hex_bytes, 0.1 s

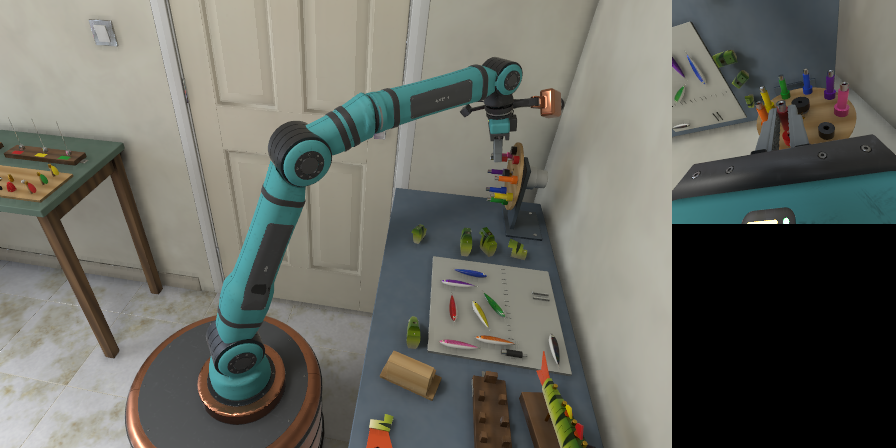R 451 630 1130, 18 98 -4, 20 0 98, 13. Base. Camera 875, 0 61 79, 100 0 0

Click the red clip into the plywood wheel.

7E6805806800800800FF8800800800
